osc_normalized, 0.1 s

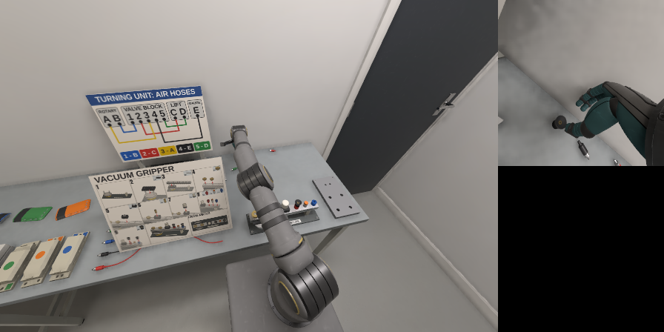R 726 63 918, 5 -1 -100, 100 -6 5, 35, tips 13 15 105, 18 63 106, 4 62 106. Base. Camera 18 142 1518, 68 -15 -72, -21 -98 0

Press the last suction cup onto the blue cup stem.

[0.002, 0.000, -0.011, 0.000, 0.000, 0.000, 0.10, 0.000, 0.000, 0.000, 0.000, 0.000, 0.000, 0.000, 0.000, 0.000, 0.000, 0.000, 0.000]
